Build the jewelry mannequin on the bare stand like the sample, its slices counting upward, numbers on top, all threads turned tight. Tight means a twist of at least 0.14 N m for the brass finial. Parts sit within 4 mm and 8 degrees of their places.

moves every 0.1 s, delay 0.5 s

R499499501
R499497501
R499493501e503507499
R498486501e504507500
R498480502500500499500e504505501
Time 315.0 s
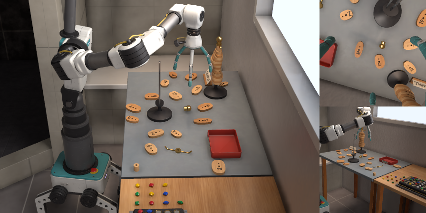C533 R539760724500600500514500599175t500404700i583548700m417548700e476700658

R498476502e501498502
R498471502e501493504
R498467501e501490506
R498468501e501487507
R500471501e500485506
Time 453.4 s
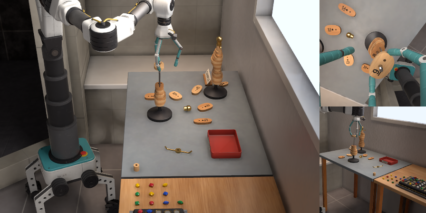C533 R507752727500600500400500496079t500448699i537522700m462520700e448682657

R498527500
R499517501
hold
hold
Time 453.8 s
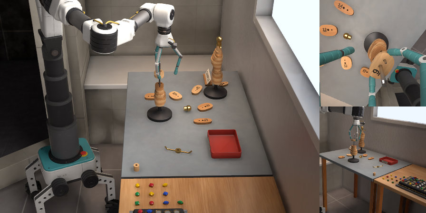C533 R507764727500600500400500496079t500448699i537522700m462520700e448684657

hold
R498499500
hold
hold
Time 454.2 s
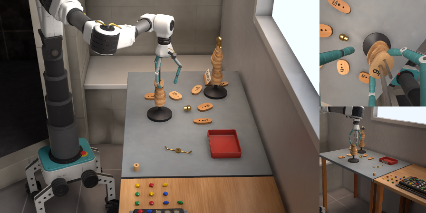C533 R507773727500600500400500496079t500448699i537522700m462520700e449685658

hold
R499499501i498498500m503499500
R500499501i500500501m500500501
Rt500499500i500501500m499501500
R501499501t500498500i500501500m499501500
Rt500497500i501501499m499501499
R501498501t500496500i502501500m499501500
R504494501t500494500i509505499m492506499
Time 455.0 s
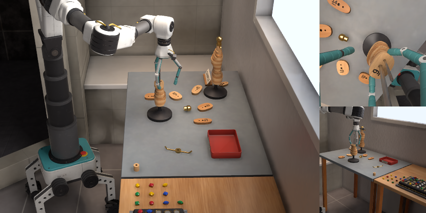C533 R507774727500600500400500496081t500448699i539522701m461520701e449685658

R509489502500501500500t500497500
R518481504500505500500t500501500i506503499
R528474508500510500500t500503500
R538472515500516500500m500501500
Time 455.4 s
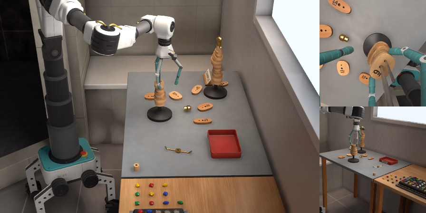C533 R508774727500600500400500496085t500445699i540523700m459521700e449685658

R542475523500519500500
R539485533500522500500
R532496543500524500500
R520506553499528500500e533513542
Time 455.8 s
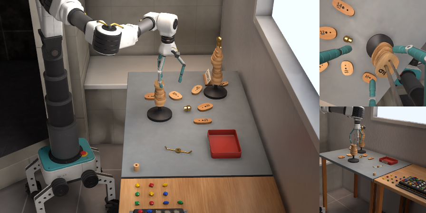C533 R512770728500600500400500500099t500443700i548528699m452527699e451685659

R509512562499531500500e530514543
R494512566499534499500e525513540
R481509564499535499500
R468509554500533499500
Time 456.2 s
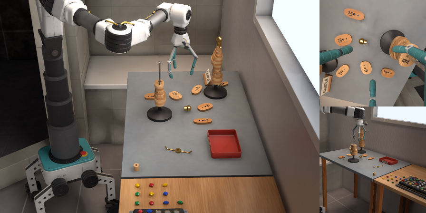C533 R528763738499600501404499527098t500444700i548528699m452528699e464689672

R460511541500531499500
R455520524500530500500
R454527511501529500500
R453538496501530500500
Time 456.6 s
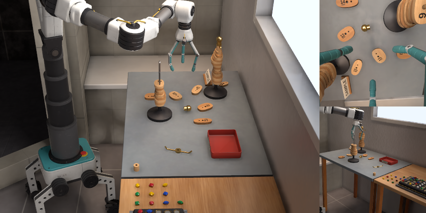C533 R529767760499600500422500562098t500444700i548528699m452528699e473694687

R454545487500530500500
R456551479500529501500
R460552478500527501500
R467550478500521500500
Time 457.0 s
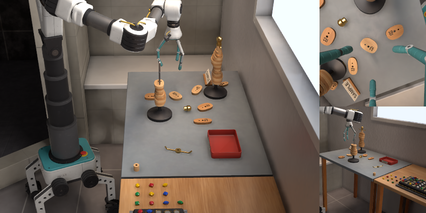C533 R515774771500600500449500586098t500444700i548528699m452528699e474699689

R474544482500515500500
R483534488500508500500
R490523493
R495512497e498500497
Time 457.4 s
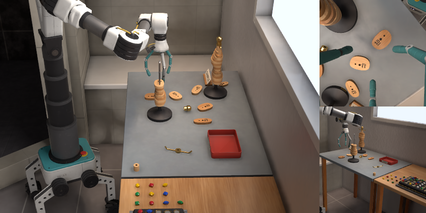C533 R501789766500600500478500598098t500444700i548528699m452528699e468704683

hold
hold
R499499501
hold
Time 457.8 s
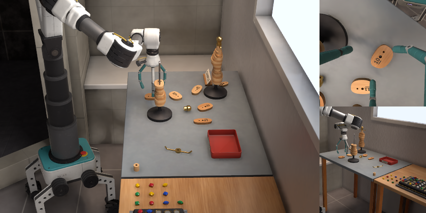C533 R493804760500600500496500600098t500444700i548528699m452528699e462709677

R499500501
R498503501
R498509501500501500500
R498518502500502500500
R498524503
R498523503
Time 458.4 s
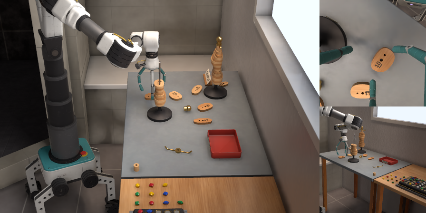C533 R492806760500600500496500600098t500444700i548528699m452528699e462709677

R499517502500501499500
R499509500
hold
hold
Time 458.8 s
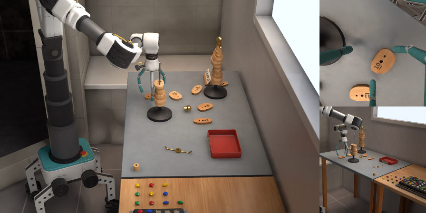C533 R492809760500600500497500600098t500444700i548528699m452528699e462711678

hold
Ri488494500m511494500
hold
Ri491495500
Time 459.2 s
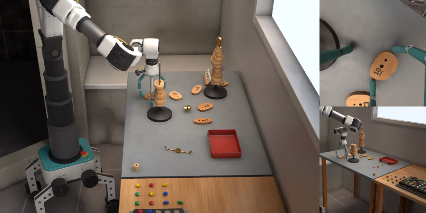C533 R492816761500600500498500600098t500444700i548528699m452528699e461714680

Ri492496500m509496500
Ri487495499m513495499
Ri483494499m517494499
Ri479495498m521494498
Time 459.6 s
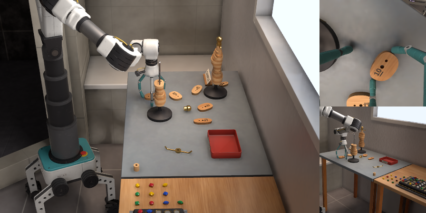C533 R492816761500600500498500600090t500444700i542524699m458524700e461714679

Ri477497497m524496497
Ri475499497m525499497
hold
hold
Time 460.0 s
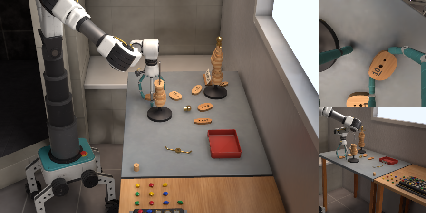C533 R492816761500600500498500600086t500444700i541521700m459521700e461714679

R499493502
R499486503500499500500
R501472507500492500500
R502459510500484500500
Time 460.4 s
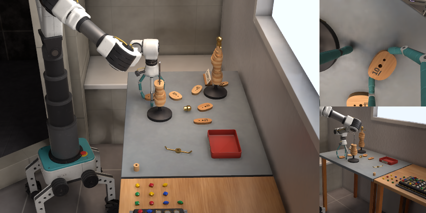C533 R492816760500600500498500600085t500444700i541521700m460521700e461714679

R504446514500475500500
R504441515500469500500
R504440513500465500500
R504441510500463500500e510473501
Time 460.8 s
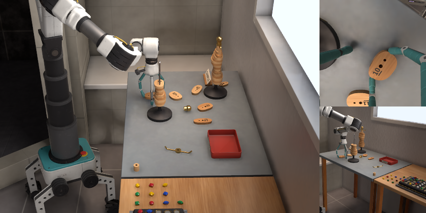C533 R492814761500600500497500600086t500444700i541522700m460522700e462714679

R504443505500463500500
R503445501500463500500
R503446496499463500500
R503446492499462500500
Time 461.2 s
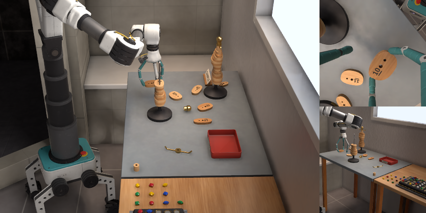C533 R494793766500600500462500593086t500444700i541522700m460522700e465706680

R503446488500462501500
R504445484500463501500
R504443477500463500500
R505442470500464500500
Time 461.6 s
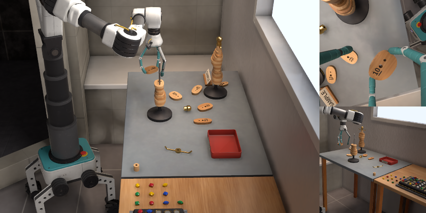C533 R496776767500600501429500571086t500444700i541522700m460522700e468699680

R506444462500471500500
R508450456500480500500
R511464451
R512480449499496500500
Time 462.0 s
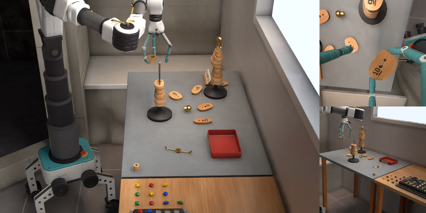C533 R497757762500600500405500532086t500444700i541522700m460522700e467691676

R514496451
R514507455
R512511466
R507510478
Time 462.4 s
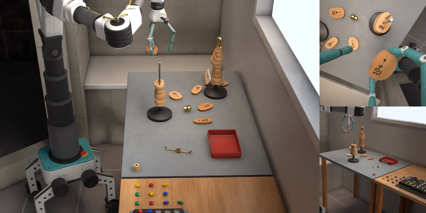C533 R501738746500600501400500499086t500444700i541522700m460522700e459681666

R503505490
hold
hold
hold
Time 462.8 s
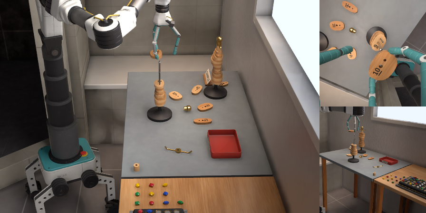C533 R506739730500600500400500498086t500444700i541522700m460522700e450679658

hold
R499501501
R499503501501500501500
R499504501
R499504501
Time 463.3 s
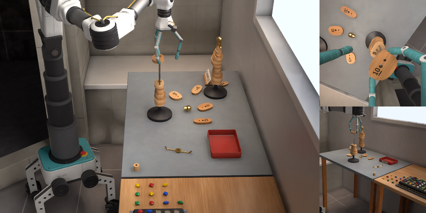C533 R507740727500600500400500498086t500444700i541522700m460522700e449679657

R498504500
R498504500
R498504500
R499504501
R499504501
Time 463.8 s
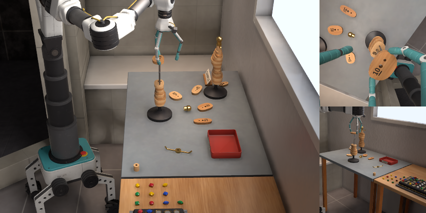C533 R507742727499600501400499498086t500444700i541522700m460522700e449679657

R498504501
R498502501
hold
hold
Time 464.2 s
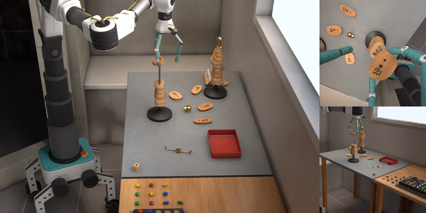C533 R507744727499600501400499498086t500444700i541522700m460522700e448680657

R499505501
R498512501
R498520500
R498525500500501499500
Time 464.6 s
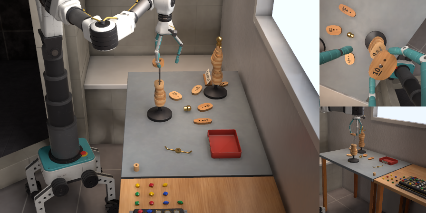C533 R507745727499600501400499498086t500444700i541522700m460522700e448680657

R498530501
R499533501
R499537501
R499539501
R498533500
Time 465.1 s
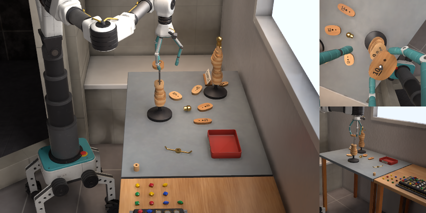C533 R507749727499600501400499498086t500444700i541522700m460522700e448681657

R498522500
R498511500
hold
hold
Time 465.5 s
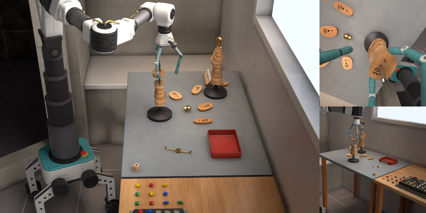C533 R507761727500600501400500499086t500444700i541522700m460522700e448683657

hold
R499499501i498500500m502500500
R500499501i500500501m500500501
Rt500499500i501501500m500501500
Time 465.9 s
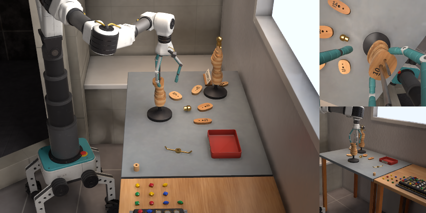C533 R507771727500600501400500499086t500444700i541522700m460522700e448685657

R500499501t500498500m499501500
R500499501t500497500i501501499
R501498501t500496500i502501500m498501500
R504495501t500496500i507505500m493505499
R509491501500501500500t500498500e505496503
R518486502500508500500t500501500i505504499m495504499e509499507
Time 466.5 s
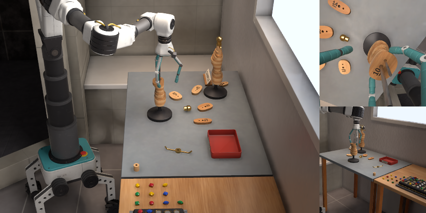C533 R507771727500600501400500499089t500444700i543523701m458523701e448685657

R527484504500517500500t500503500e515501512
R534487507499527500500t500503500
R538491511499532500500
R536496516499535500500i499500500
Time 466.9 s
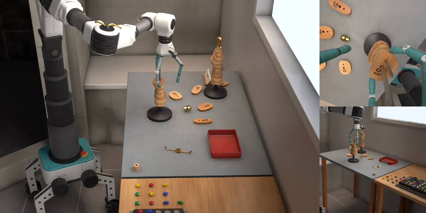C533 R508770727500600501400500499096t500439700i546525700m455524701e449685658

R532500520500536500500
R526504524500537500500
R520506527500537499500
R514509530499537499500
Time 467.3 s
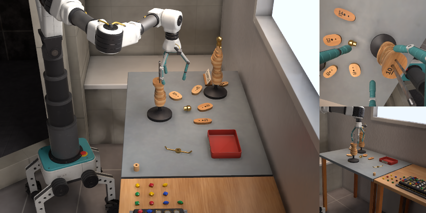C533 R519766728499600501402499521103t500442700i551529700m450528700e456686664

R508511530499536499500e516508522
R503514530499536500500
R499516528500537500500
R495517526500537500500
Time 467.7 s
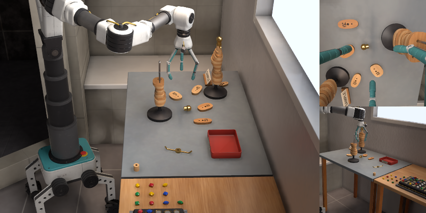C533 R529766734499600501417499556103t500442700i550529700m450528700e463689671

R492519524500537499500
R489521522500536499500
R487523521500537500500
R485524519500537500500
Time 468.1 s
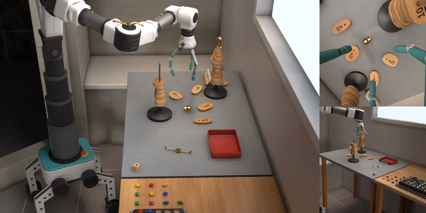C533 R534770744499600500450500586103t500442700i550529700m450528700e469693679

R484525518500537500500
R482526517500537500500
R481527517500536500500e499514506
R480530516500536500500
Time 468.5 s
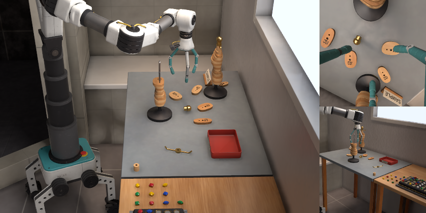C533 R532778754500600500498500600103t500442700i550529700m450528700e471698685

R481532514500536500500
R482533513500533500500
R484531510500529500500
R489525507500521499500
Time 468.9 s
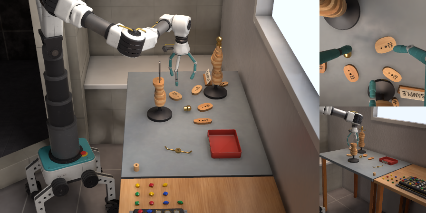C533 R527787759500600500537500593103t500442700i550529700m450528700e471703687

R493518504500514499500
R496509502
R498503501500503500500
hold
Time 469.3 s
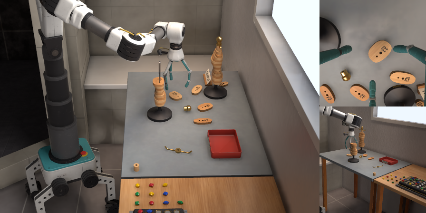C533 R521798765499600500572500569103t500442700i550529700m450528700e471709689

hold
hold
R499503501
R499509501
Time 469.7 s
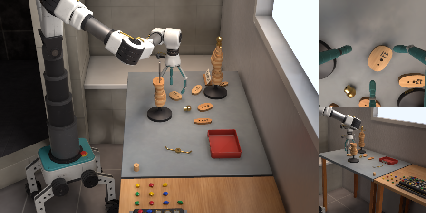C533 R518806766500600500585500553103t500442700i550529700m450528700e469713691

R500518502
R500523502500499500500
R500522502
R499517501
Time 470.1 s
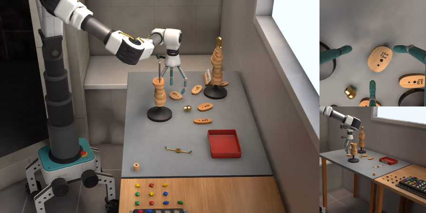C533 R518806766500600500585500552103t500442700i550529700m450528700e469713691

R499510500
hold
hold
hold
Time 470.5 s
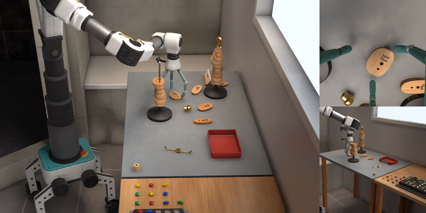C533 R518814767499600500585500553103t500442700i550529700m450528700e469717693

Ri489494500m511494500
hold
hold
Ri492496500m509497500
